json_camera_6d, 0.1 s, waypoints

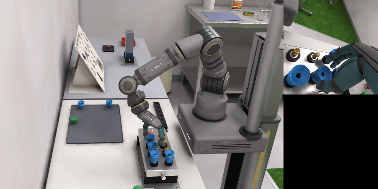R 39 161 1182, -5 89 45, 83 29 -47, 38, tips 12 14 105, 20 64 105, 5 64 106. Base. Camera 812, 5 -89 -45
{"arm": {"position": [0.039, 0.161, 1.182], "rotation": [0.552, -0.348, 0.758, 0.832, 0.287, -0.474], "gripper": 0.038, "thumb": [0.012, 0.014, 0.105], "index": [0.020, 0.064, 0.105], "middle": [0.005, 0.064, 0.106]}, "base": [0.000, 0.000, 0.000]}

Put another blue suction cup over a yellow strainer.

{"arm": {"position": [0.019, 0.119, 1.217], "rotation": [0.681, -0.296, 0.670, 0.730, 0.341, -0.592], "gripper": 0.041, "thumb": [0.013, 0.012, 0.105], "index": [0.020, 0.066, 0.105], "middle": [0.005, 0.067, 0.106]}, "base": [0.000, 0.000, 0.000]}
